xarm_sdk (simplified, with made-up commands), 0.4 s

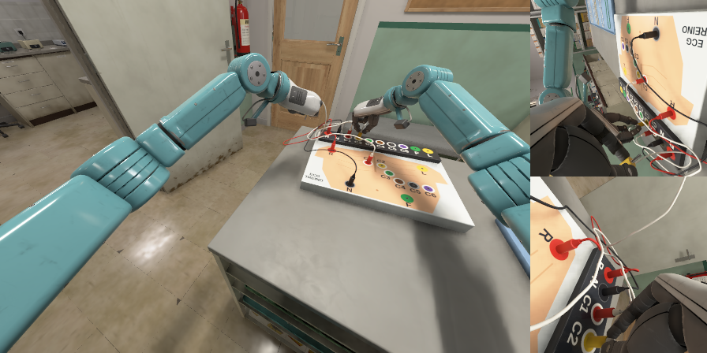R 767 -337 87, 32 -28 -91, 67 75 0, 0, tips 14 37 124, 16 55 125, 6 45 67. L 699 -119 177, 78 -30 -56, 36 93 0, 0, tips 15 -36 124, 16 -58 126, 7 -45 62. Base. Head 0 43. Camera 202 0 389, 73 0 -68, 0 -100 0
right.set_servo_cartesian([766.7, -337.2, 86.8, 180.0, 25.1, 138.2])
right.set_gripper_position(0)
right.move_thumb(14.1, 36.6, 124.2)
right.move_index(16.4, 55.4, 125.4)
right.move_middle(6.0, 44.5, 66.7)
left.set_servo_cartesian([699.0, -119.4, 177.4, -179.9, 56.3, 159.1])
left.set_gripper_position(1)
left.move_thumb(15.5, -36.3, 124.1)
left.move_index(16.1, -57.8, 125.6)
left.move_middle(6.8, -45.1, 62.3)
base.move(0.0, 0.0, 0.0)
head.move(0.0, 43.0)

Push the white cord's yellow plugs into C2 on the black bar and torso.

right.set_servo_cartesian([764.1, -335.5, 99.7, 180.3, 24.9, 138.3])
right.set_gripper_position(27)
right.move_thumb(13.9, 32.7, 124.3)
right.move_index(16.2, 57.9, 125.5)
right.move_middle(6.0, 44.6, 66.8)
left.set_servo_cartesian([699.3, -119.6, 177.4, -179.9, 56.2, 159.0])
left.set_gripper_position(0)
left.move_thumb(16.0, -46.1, 121.1)
left.move_index(17.6, -48.1, 122.4)
left.move_middle(6.8, -45.1, 62.2)
base.move(-0.1, -0.2, 0.0)
head.move(0.2, 42.9)
